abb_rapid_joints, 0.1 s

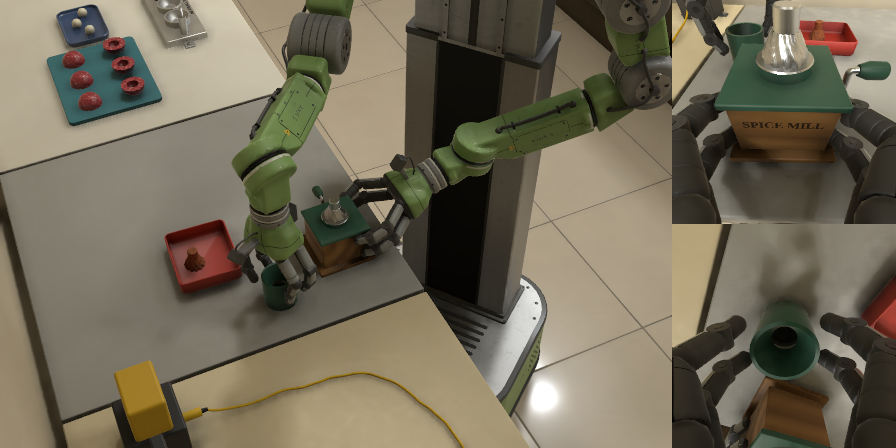R joints -15 -5 55 46 141 117 -105, 511 -81 868, 1 0 -100, -16 -99 0, 62, tips 18 -39 146, 18 39 146, -18 38 146, -18 -39 146. L joints -54 -38 7 103 94 19 -8, 342 -35 862, 76 -55 -34, -59 -81 -1, 77, tips 18 46 146, 18 -47 146, -18 -47 146, -18 46 146. Torso joints 788. Base. Camera 1300 529 2002, -60 -37 -71, -50 87 -4
T_ROB_R: MoveAbsJ [-15.1,-5.3,55.2,45.8,140.9,117.0,-105.2], vmax, fine, tool0;
T_ROB_R: g_MoveTo 61.9;
T_ROB_R: Set_thumb [18.2,-39.3,146.3];
T_ROB_R: Set_index [18.4,38.6,146.4];
T_ROB_R: Set_middle [-18.4,38.3,146.2];
T_ROB_R: Set_ring [-18.4,-38.7,145.9];
T_ROB_L: MoveAbsJ [-53.6,-38.2,6.6,103.2,93.8,19.5,-8.1], vmax, fine, tool0;
T_ROB_L: g_MoveTo 77.0;
T_ROB_L: Set_thumb [18.5,46.1,146.1];
T_ROB_L: Set_index [18.4,-46.9,146.2];
T_ROB_L: Set_middle [-18.4,-46.7,146.2];
T_ROB_L: Set_ring [-18.4,46.2,146.1];
Set_torso [787.7];
Set_base [0.0,0.0,0.0];

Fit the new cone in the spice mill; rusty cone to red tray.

T_ROB_R: MoveAbsJ [-15.1,-5.3,54.6,46.0,141.3,116.2,-104.7], vmax, fine, tool0;
T_ROB_R: g_MoveTo 62.3;
T_ROB_R: Set_thumb [18.2,-39.2,146.3];
T_ROB_R: Set_index [18.4,39.1,146.3];
T_ROB_R: Set_middle [-18.4,38.6,146.2];
T_ROB_R: Set_ring [-18.4,-39.0,145.9];
T_ROB_L: MoveAbsJ [-53.6,-38.3,6.7,103.3,94.1,19.4,-8.1], vmax, fine, tool0;
T_ROB_L: g_MoveTo 62.1;
T_ROB_L: Set_thumb [18.3,8.5,137.5];
T_ROB_L: Set_index [17.4,10.2,126.2];
T_ROB_L: Set_middle [-19.4,9.3,125.2];
T_ROB_L: Set_ring [-19.4,-9.9,127.1];
